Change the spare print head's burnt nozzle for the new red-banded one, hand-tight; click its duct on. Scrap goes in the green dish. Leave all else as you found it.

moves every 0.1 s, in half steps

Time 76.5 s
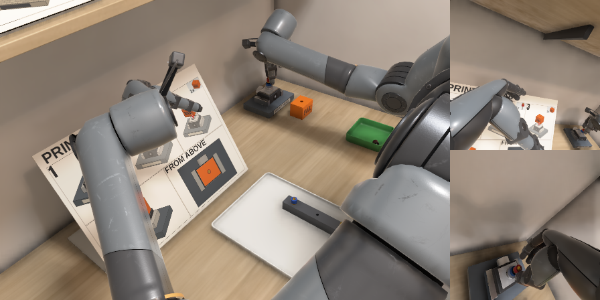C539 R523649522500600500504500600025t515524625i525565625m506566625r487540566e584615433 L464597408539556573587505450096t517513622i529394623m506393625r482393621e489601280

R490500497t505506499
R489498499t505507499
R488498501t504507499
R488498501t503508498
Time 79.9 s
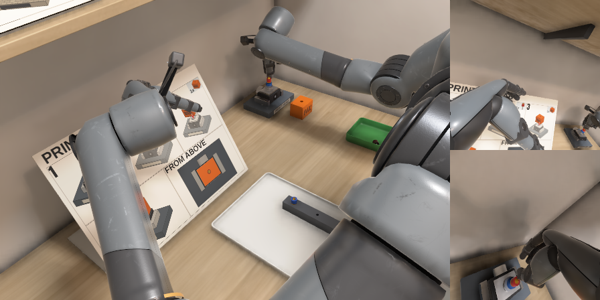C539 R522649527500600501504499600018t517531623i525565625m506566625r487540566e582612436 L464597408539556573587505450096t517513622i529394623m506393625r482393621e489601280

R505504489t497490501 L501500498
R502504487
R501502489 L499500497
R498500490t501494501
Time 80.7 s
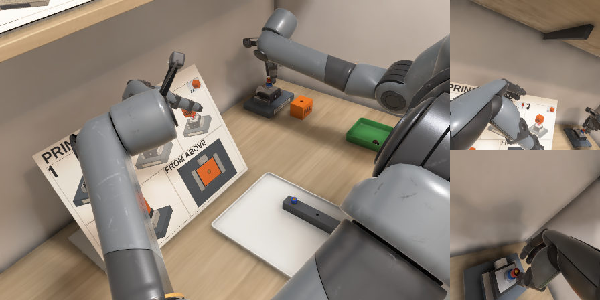C539 R524649524500600500504500600026t514523624i525565625m506566625r487540566e584615434 L464597408539556573587505450096t517513622i529394623m506393625r482393621e489601279

R496500494t505503500
R494500495t505504500
R492500494t505504500
R491500496t505505500e503498504
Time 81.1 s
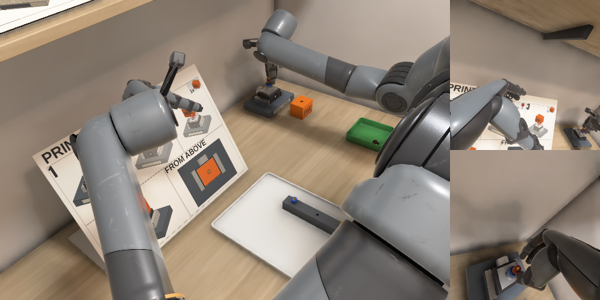C539 R523650523500600500504500600024t515525624i525565625m506566625r487540566e584615433 L464597408539556573587505450096t517513622i529394623m506393625r482393621e489601279

R490500497t505505500
R491498500t505506499
R489500499t505507499
R490500502t505508499
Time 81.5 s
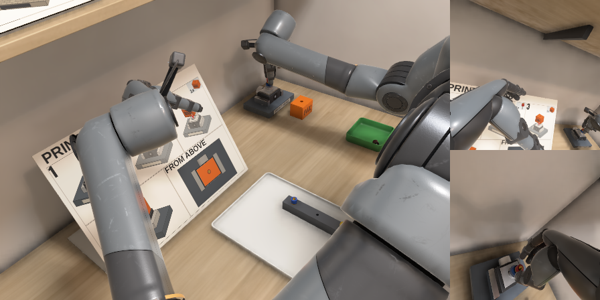C539 R522650522500600500504500600024t517524624i525565625m506566625r487540566e584615434 L464597408539556573587505450096t517513622i529394623m506393625r482393621e489601279

R492500503t504509499
R492500503
R495500506t502510498 L501500503
R498500508t501509498
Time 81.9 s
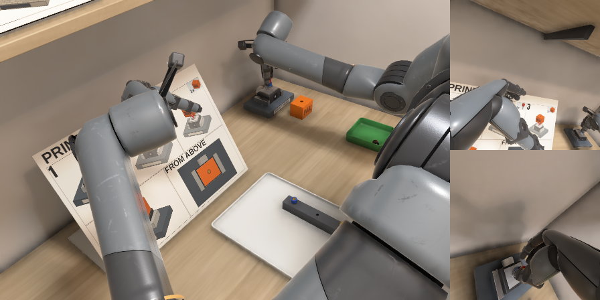C539 R520650521500600500504500600021t520527624i525565625m506566625r487540566e583614434 L464597408539556573587505451096t517513622i529394623m506393625r482393621e489601279

R498500508500502500500t499508498 L501500503
R498498508 L501500503
R500498509t497507498
R502498510t497506498
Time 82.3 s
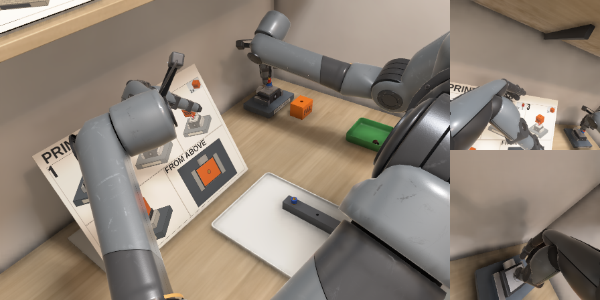C539 R519650522500600500504500600019t520530624i525565625m506566625r487540566e582613434 L464597408539556573587505451096t517513622i529394623m506393625r482393621e489601280

R502500510t497505498
R502500510t496504499
R504500511t496503499
R504498511t496503499
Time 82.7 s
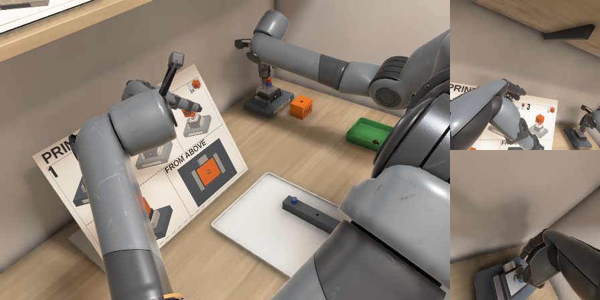C539 R518650523500600500505500600019t519530623i525565625m506566625r487540566e581612435 L464597408539556573587505451096t517513622i529394623m506393625r482393621e489601280

R505500512t496503499
R504500513
R506500514t496505499
R509500513
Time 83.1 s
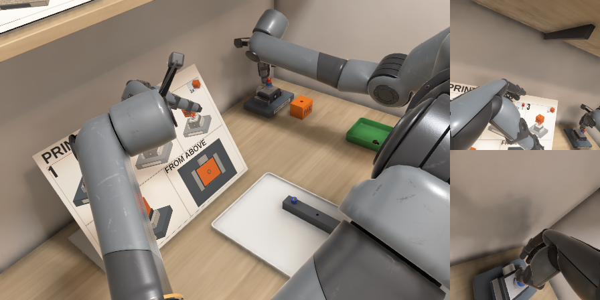C539 R518650525500600500505500600023t518526624i525565625m506566625r487540566e580611436 L464597408539556573587505450096t517513622i529394623m506393625r482393621e489601280

R512502512
R513502513t496509498
R501500503500500500500t496510497
R499502502t496512497
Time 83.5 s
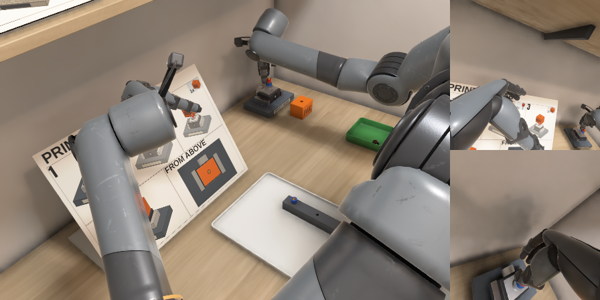C539 R517650525499600500505500600024t517525624i525565625m506566625r487540566e580611437 L463597408539556573587505451096t517513622i529394623m506393625r482393621e489601280

Rt497512497
Rt499504499
Rt501498501
R496498498t502494502 L499500497
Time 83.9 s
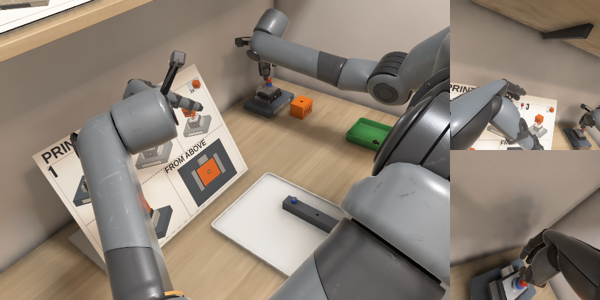C539 R518650526500600500505500600013t514535622i525565625m506566625r487540566e580611437 L464597409539556573587505450096t517513622i529394623m506393625r482393621e489601280

R496498500501498498500t503494502 L499500497
R502498501t502494501
R510498503t501497500
R513498502
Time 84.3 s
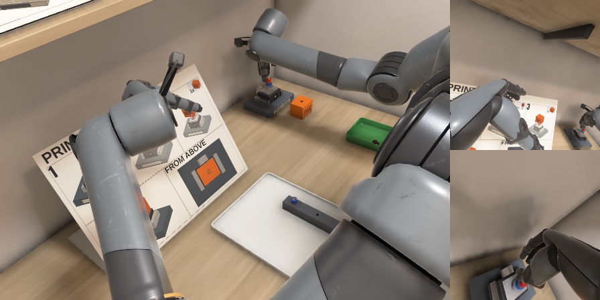C539 R518649526500600500504500600020t518529623i525565625m506566625r487540566e580611437 L464597408539556573587505450096t517513622i529394623m506393625r482393621e489601279

R512498504
R511500505
R515502505t497499500 L502498501
R516502504
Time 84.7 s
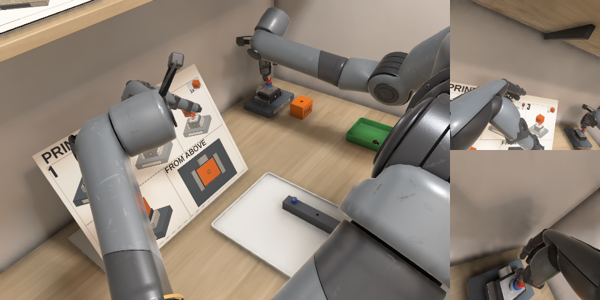C539 R519649527500600500504500600019t519530623i525565625m506566625r487540566e581611437 L463597408539556573587505451096t517513622i529394623m506393625r482393621e489601279

R515502501t496498501
R513502500t496496501 L502500501
R513502497t496495501
R509502496t497494501
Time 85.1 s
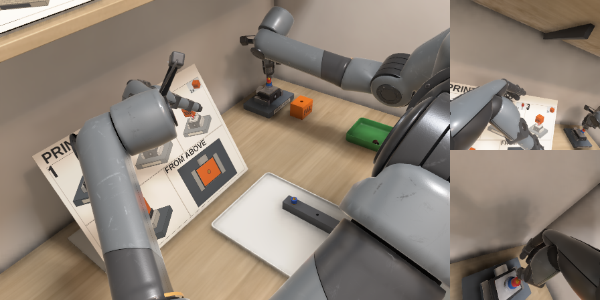C539 R522649527500600500504500600017t517532623i525565625m506566625r487540566e582612437 L464597409539556573587505450096t517513622i529394623m506393625r482393621e489601280

R508502493
R508502493t498493501
R504502491t499493501 L499500497
R502502492
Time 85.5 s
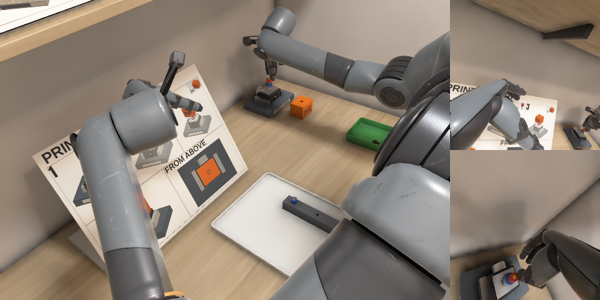C539 R524649526500600500504500600019t514529623i525565625m506566625r487540566e584613436 L464597409539556573587505450096t517513622i529394623m506393625r482393621e489601280

R500502491t501494501
R498500490t502495501
R498500490
R497500492t503497501
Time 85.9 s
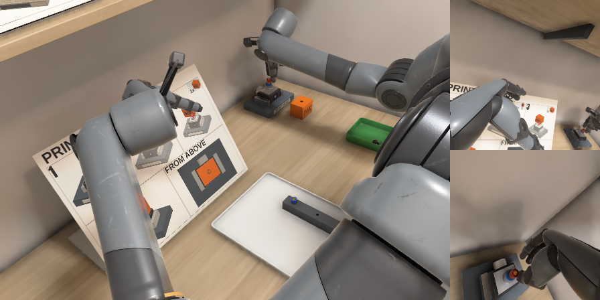C539 R524649525500600500504500600023t514526624i525565625m506566625r487540566e585614435 L464597408539556573587505450096t517513622i529394623m506393625r482393621e489601280

R497500492t503498500
R497500492t504499500
R495500491t504500500
R493500492
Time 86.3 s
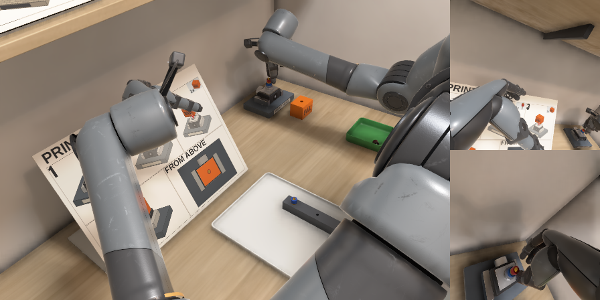C539 R524650523501600500504500600023t516526624i525565625m506566625r487540566e585615434 L464597408539556573587505450096t517513622i529394623m506393625r482393621e489601280

R492500494t504501500
R492500494t504502500 L500500500
R491500496
Rt504503500
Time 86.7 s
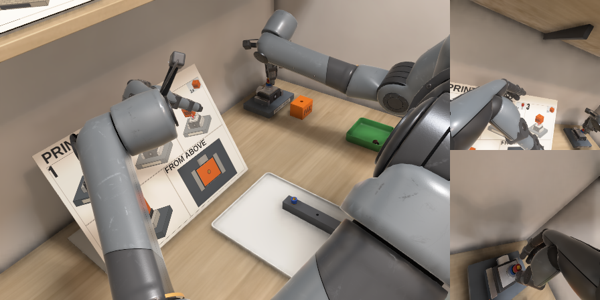C539 R523650522501600500504500600024t516525624i525565625m506566625r487540566e585615433 L464597408539556573587505450096t517513622i529394623m506393625r482393621e489601280

R494498499t504504500
R491498500t504505499 L499500502
R489500499t503506499
R490500502
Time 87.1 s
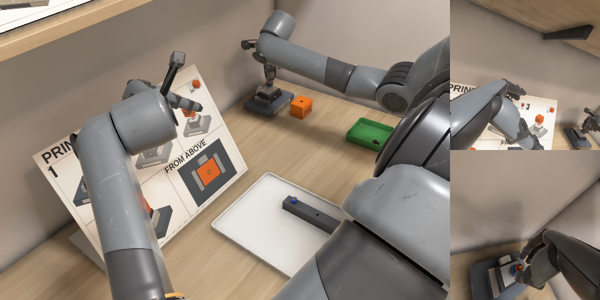C539 R522650521501600500504500600024t517525624i525565625m506566625r487540566e584615433 L464597408539556573587505450096t517513622i529394623m506393625r482393621e489601280

R492498503t503507499
R494498504t503508499
R496500504
Rt501508498
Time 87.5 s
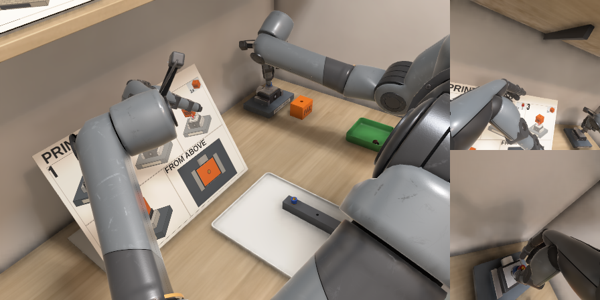C539 R521650521501600500504500600023t518526624i525565625m506566625r487540566e583615433 L464597408539556573587505451096t517513622i529394623m506393625r482393621e489601280

Rt501509498
Rt500509498
Rt500509498
hold
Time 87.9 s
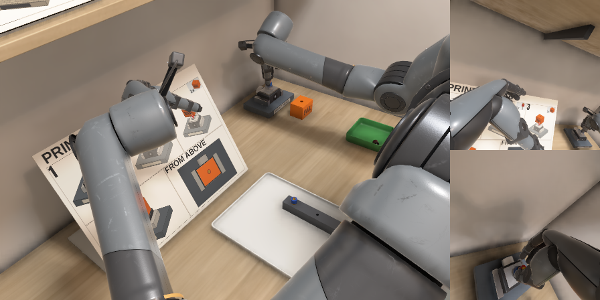C539 R520650521500600500504500600022t518527624i525565625m506566625r487540566e583614433 L464597408539556573587505451096t517513622i529394623m506393625r482393621e489601280

R502498501t499510498
R499498493
R497498487500486500500
R500498491500450500500t499507498
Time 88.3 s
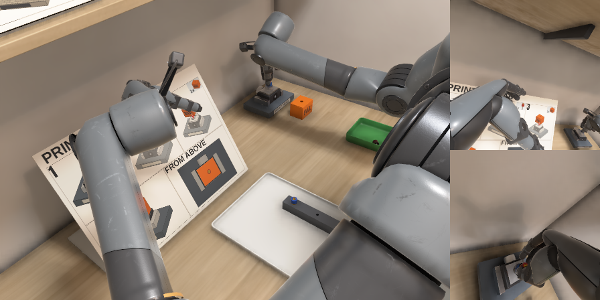C539 R520650519501600500495500600015t517534623i525565625m506566625r487540566e584616432 L464597408539556573587505450096t517513622i529394623m506393625r482393621e489601280

R503498495499420502500
R507498499499406502500t499501499
R508498502501404503500t499499500
R505500503501404503500t499498500
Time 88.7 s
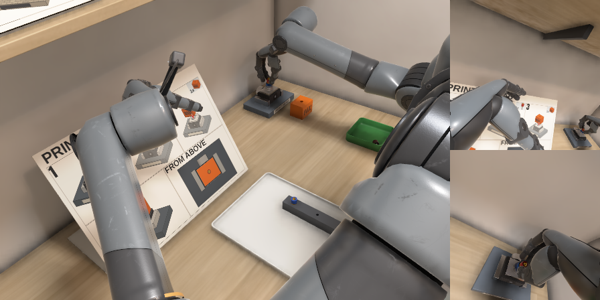C539 R521650518500600500433500575015t517534622i525565625m506566625r487540566e596617435 L464597408539556573587505450096t517513622i529394623m506393625r482393621e489601280

R504500502499404502500t499497500
R501498503499404502500t500496501
R501498503499404502500t500496501
R501496503499404502500
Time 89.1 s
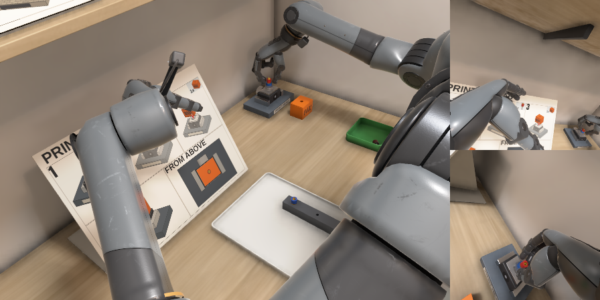C539 R521650519501600500401501513019t517530623i525565625m506566625r487540566e600609447 L464597408539556573587505450096t517513622i529394623m506393625r482393621e489601280

R502494501499418502500t500502501i500496500m500496500
R500494500499454502500t500503501i500495500m500495500
Rt500504500i500495500m500495500
R503498499t500505500i500495500m500495500
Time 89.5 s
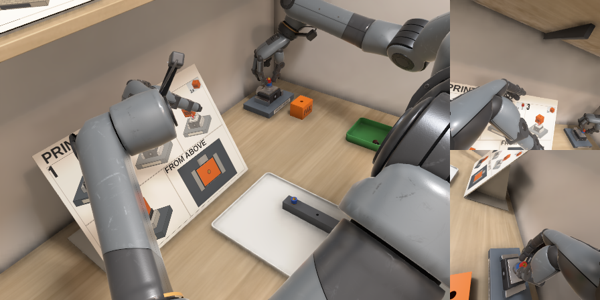C539 R521650519500600500401500484011t516533624i525560625m506561625r487540566e595600453 L464597408539556573587505450096t517513622i529394623m506393625r482393621e489601280

Rt500505500i500495500m500495500
Rt500505500i499495500m500495500
R499500502t501503499i500497499m500498499
Rt502513495i499493497m500494496r500500498
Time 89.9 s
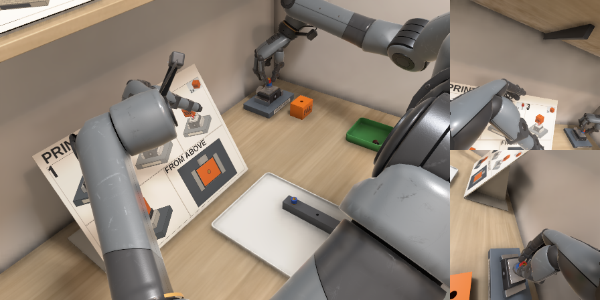C539 R521649519500600500401500484007t517535624i524558625m506558625r487540566e595600453 L464597408539556573587505450096t517513622i529394623m506393625r482393621e489601280

Rt503522490i499489495m500490494r500500497
R500500500500514500500t502519493i499491497m500492496
R500498500500548500500i499491497m500491496r500500497
R499498502500576500500t502521492i499490496m500489495r500500497
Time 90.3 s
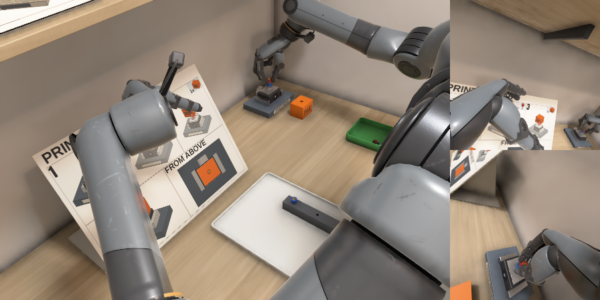C539 R521650519500600500400500507005t516536623i524557625m506559625r487540563e598604451 L464597408539556573587505450096t517513622i529394623m506393625r482393621e489601280

R499498502500588500500t503523490i499489495m500488494
R499498502502590501500t504524490m500487493r500500497
R499498502500588500500
R499496502500588500500r500501497e469532454
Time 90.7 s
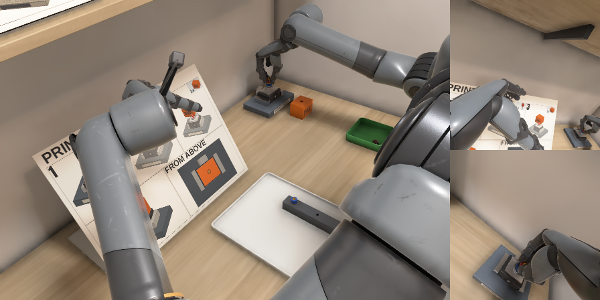C539 R521650519500600499425500566005t516536623i524556624m506558625r487540559e601614441 L464597408539556573587505450096t517513622i529394623m506393625r482393621e489601280

R499496502501588498500
R499496502501588498500
R499496502501590498500t504523490i499490496r500501499
R499496502501590498500m500488494r500501499
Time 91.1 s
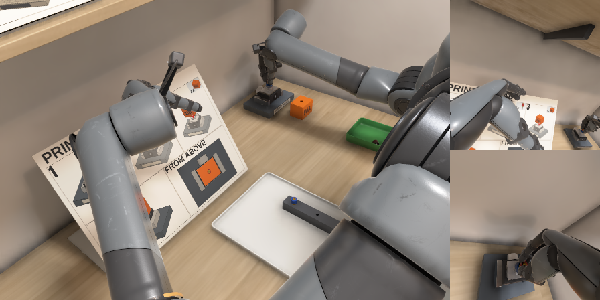C539 R521650519499600500482500598005t515536623i524556624m506559625r487542557e591618433 L464597408539556573587505450096t517513622i529394623m506393625r482393621e489601280

R501496503499588497500t505524490i499489496m500487494r500501499
R501496503499582497500i499490496r500501499e439468510
R502496501501568498500m500486493e458466522
R502496501500552500500t507520493i500494498m500488494
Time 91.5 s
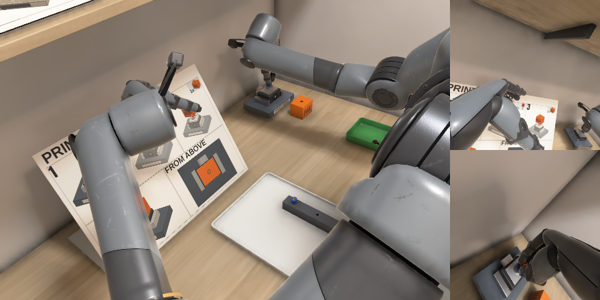C539 R520650519500600500536500593004t512536623i524554624m506559625r486543556e579612434 L463597408539556573587505451096t517513622i529394623m506393625r482393621e489601280

R504496500500538500500t509518493i500495498
R503496499500524500500t509521492i500494497m500487493
R503496499500512500500t509524491i499492497m500486493
Rt509525490
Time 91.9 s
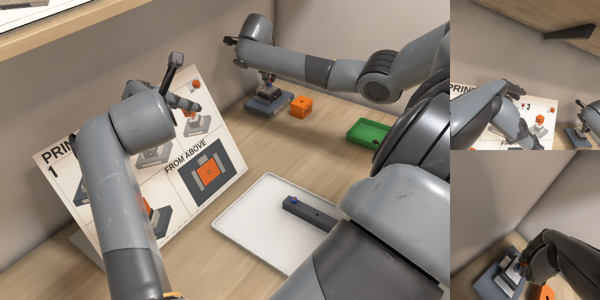C539 R520650519500600501550499586004t513536623i524555624m506559625r486543556e574608435 L463597408539556573587505450096t517513622i529394623m506393625r482393621e489601280

hold
Rt510524490m500485492
R503498499500500500500
hold
hold
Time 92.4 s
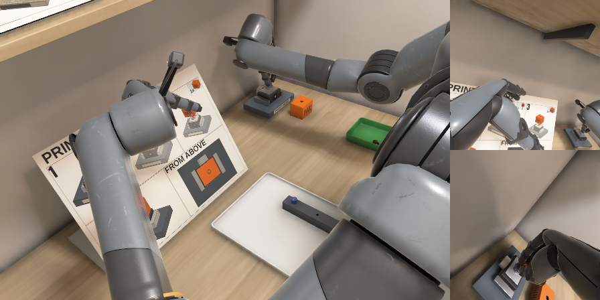C539 R520650519500600501550499586004t514536623i524555624m506559625r486543556e574608435 L464597408539556573587505450096t517513622i529394623m506393625r482393621e489601280

R503498499
Rt507518494i499494498m500489495
R504498500497494501500t500505499i500498500m500497499
R504498500497488501500t498499500i500501500m500501500
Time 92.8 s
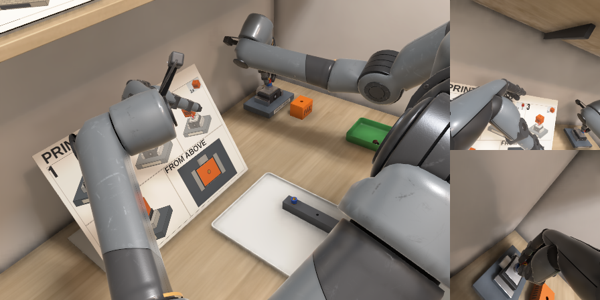C539 R520650519500600500548500588005t515536623i524555625m506559625r486543556e574608435 L464597408539556573587505450096t517513622i529394623m506393625r482393621e489601280

R504498500500486500500t498499500i500501500m500502500
R504498500500486500500t499498500i500502500m500502500
Ri500503500m500503500
Rt500495499i501508499m500506499r500499502
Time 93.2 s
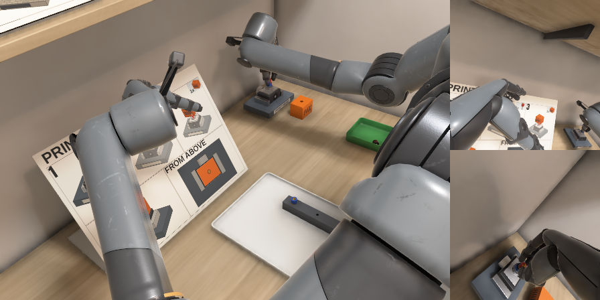C539 R521649519500600501542499591012t514532624i525558624m506562625r486543556e577610435 L464597408539556573587505450096t517513622i529394623m506393625r482393621e489601280

R501502498t501493499i501511499r500499505
Rt502493499i501508500r500499505
Rt502497500r500499505
R498500499500498500500t501500501i500500501r500499505
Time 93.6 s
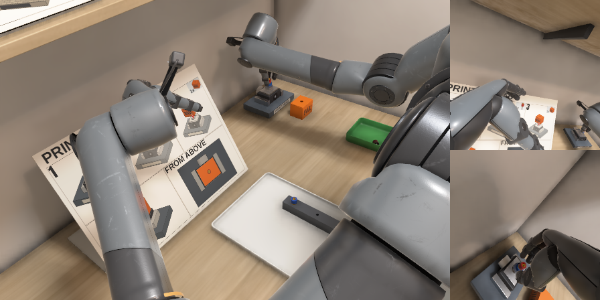C539 R521649519500600500541500591025t516526623i525567624m506567624r487541562e577610435 L464597408539556573587505450096t517513622i529394623m506393625r482393621e489601280

R498500499500476500500r500499505 L501500498
R501500498500442500500
R503500499500420500500
R504498500499412502500 L502498501
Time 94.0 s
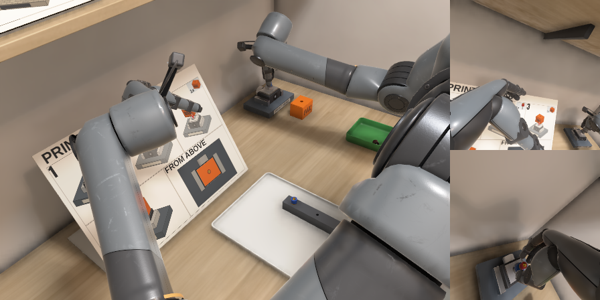C539 R520649519500600500498500600024t516527624i525567625m506567624r487540567e585615434 L464597408539556573587505450096t517513622i529394623m506393625r482393621e489601279

R503500499499412502500
R502500501500412500500
R502498501500410500500e558492531
R502498501499410502500
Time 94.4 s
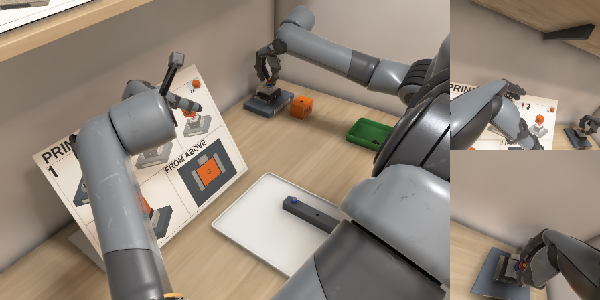C539 R521649519501600500437500578024t516527624i525567625m506567624r487540567e598616438 L464597408539556573587505450096t517513622i529394623m506393625r482393621e489601280

R502500501498412504500
R502498501498412504500t501501500i500499500
R502496501499434502500t501506500i500495500m500495500
R501496503499470502500
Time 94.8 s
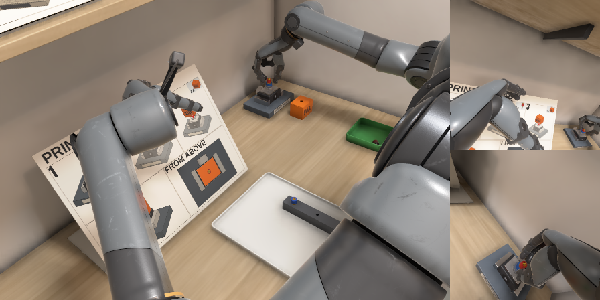C539 R521649519500600500406500535018t517530624i525564625m506565624r487540567e603610446 L464597408539556573587505450096t517513622i529394623m506393625r482393621e489601280

Rt500505500i499494500
R501500498t500505500i499494500m500495500
R501500498500500500500t500505500i499494500m500495500
Rt500505500i499494500m500495500
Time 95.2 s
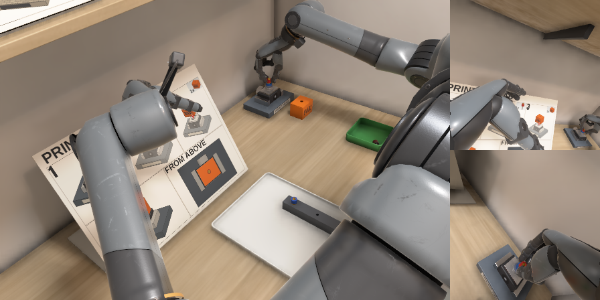C539 R521649519500600500406500534008t517534624i525559625m506559625r487540567e603610447 L464597408539556573587505450096t517513622i529394623m506393625r482393621e489601280

Rt500500499i500499499m500495500
Rt500503499i500496499m500499500
Rt501514496i499492497m500496498r500500499
R500500500500516500500t502521493i499488496m500493496r500500497
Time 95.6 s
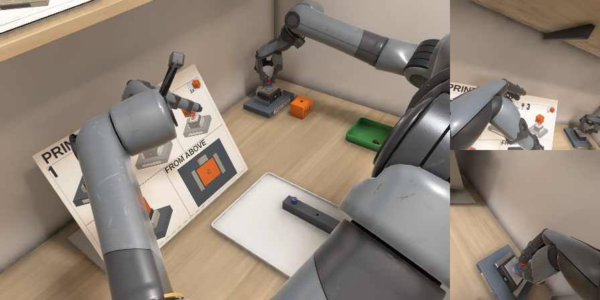C539 R521649519500600500406500535006t517535624i524557625m506557624r487540566e603609447 L464597408539556573587505450096t517513622i529394623m506393625r482393621e489601280

R500500500500540500500t502521493
R500500500500554500500t503521492i499488496m500492496r500500497
R497500501500558500500t504519493i499489496m500493496r500500497
R499500502500556500500r500500497
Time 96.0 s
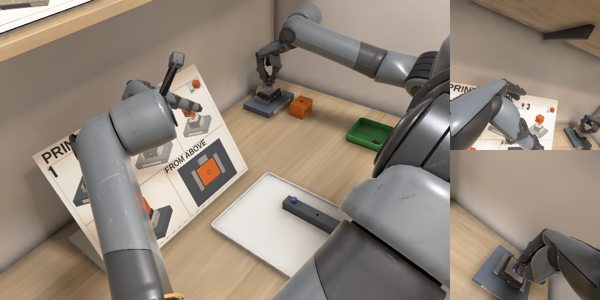C539 R521649518500600500427500568004t514536624i524555625m506557624r487540562e603614442 L464597408539556573587505450096t517513622i529394623m506393625r482393621e489601280

R499500502500554500500t506521492m500492496r500500497
R499500502501546498500t507523491i499489496m500490495r500500497
R499498502501534498500t509524490i499489495
R501498503500520500500t510527489i499488495m500488494r500501498
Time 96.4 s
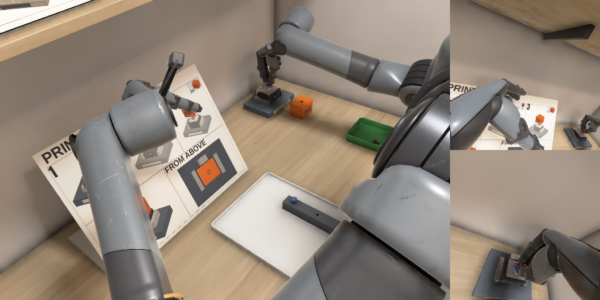C539 R521649518500600500450500587003t512536623i524554624m506558624r487540559e598616437 L464597408539556573587505450096t517513622i529394623m506393625r482393621e489601280

Rt511527489r500501498
hold
Rr500501499
hold
R502500501501512498500
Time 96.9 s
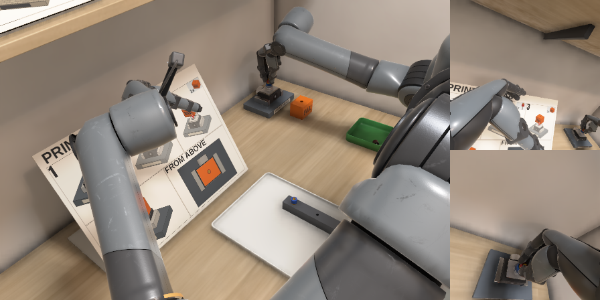C539 R521649519500600500452500588003t513536623i524554624m506557624r487542557e598617437 L464597408539556573587505450096t517513622i529394623m506393625r482393621e489601280

R502500501501532498500t511528489r500501499
R501500503500546500500
R501500503500550500500
R503500504500542500500t509527488i499491496m500486493
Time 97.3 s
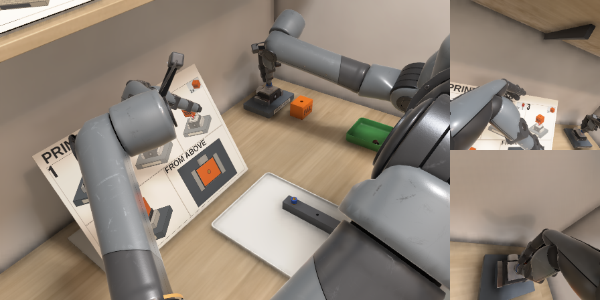C539 R520649519500600500479500598000t520538624i524552624m506559624r486543556e592617435 L463597408539556573587505451096t517513622i529394623m506393625r482393621e489601280

R505500503500532500500t504524489
R506498501501520498500t500522490i499492497m500484492
Rt497522490i499490496m500487494
R507500499498502499500
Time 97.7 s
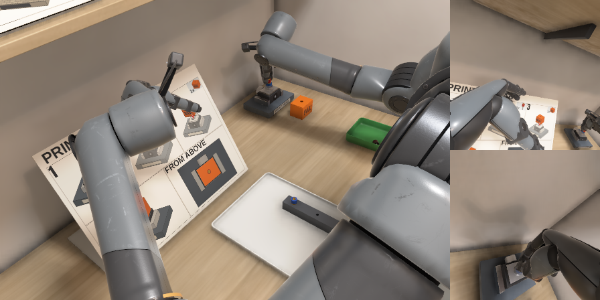C539 R520649519500600501495499600000t522541623i524552624m506558624r486543556e588616434 L463597408539556573587505451096t517513622i529394623m506393625r482393621e489601280

R507500499
R503498499500500500500
hold
hold
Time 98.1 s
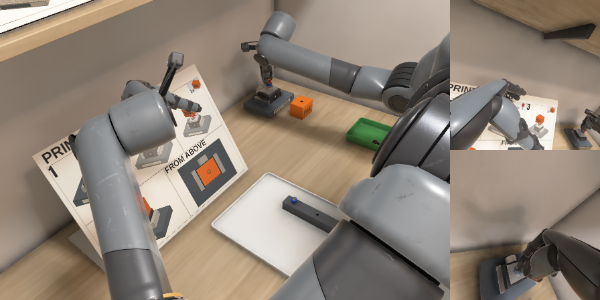C539 R520649519499600501495499600000t522541623i524552624m506558624r486543556e588616434 L464597408539556573587505450096t517513622i529394623m506393625r482393621e489601280

hold
hold
R507500499498494499500t499520491i499491496m500488495r500500501
R509500500498488499500t497508496i500499499m500495497r500498504
R509500500500486500500t495492499i501512501m500504499r500497507
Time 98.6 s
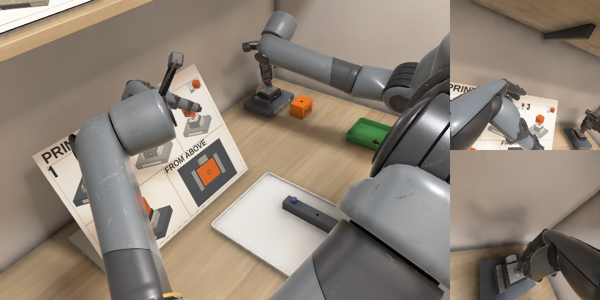C539 R520649519500600500491500600000t522541623i524553624m506558625r487542557e589616434 L463597408539556573587505450096t517513622i529394623m506393625r482393621e489601280

R509500500500486500500t495485500i501516501m500508500r500497508
Rt494484501i501513501m500509501r500499506
R504500500498496499500t495488501m500506501r500500504
Rt499496501m500502500 L500500500
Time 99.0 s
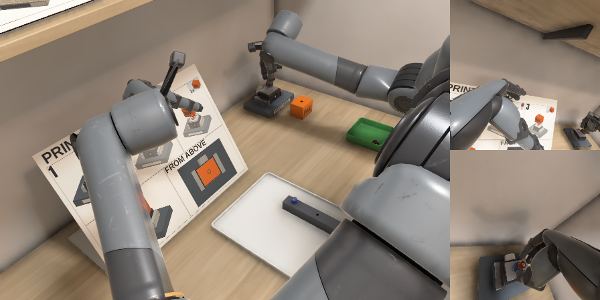C539 R521649519500600500485500599026t516525623i525567625m506567625r487540566e591617435 L464597408539556573587505450096t517513622i529394623m506393625r482393621e489601280

R496500498500498500500t500501500i500499500
R496500498t501503500i500499500m500499500 L499500497
hold
R501498498t501498500i500503500m500503500
